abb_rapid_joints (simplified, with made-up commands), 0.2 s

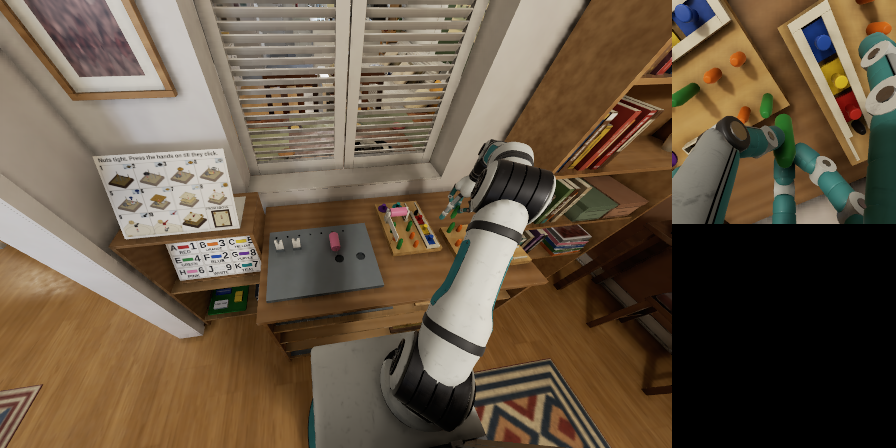R joints 38 46 67 3 67 -45, 604 -390 183, 3 3 -100, 99 10 3, 11, tips 0 -13 145, 89 -29 145, 8 11 146, -8 11 146, -89 -29 145. Torso joints 644. Base. Head -8 48. Camera 35 196 810, 65 -10 -75, -14 -99 1
MoveAbsJ [38.2,45.6,66.8,3.4,67.2,-45.3], v10, fine, tool0;
g_MoveTo 10.7;
Set_thumb [0.0,-13.0,145.1];
Set_index [89.2,-29.1,145.4];
Set_middle [7.7,11.4,145.8];
Set_ring [-7.5,10.9,146.0];
Set_little [-89.0,-29.3,145.4];
Set_torso [643.6];
Set_base [0.0,0.0,0.0];
Set_head [-8.1,48.0];

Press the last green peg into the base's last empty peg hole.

MoveAbsJ [38.2,46.1,67.1,2.9,66.2,-44.7], v40, fine, tool0;
g_MoveTo 26.9;
Set_thumb [0.0,21.1,114.6];
Set_index [89.0,-29.2,145.5];
Set_middle [-12.2,-17.5,115.8];
Set_ring [12.8,-17.9,116.7];
Set_little [-88.9,-29.4,145.5];
Set_base [0.0,-0.1,0.0];
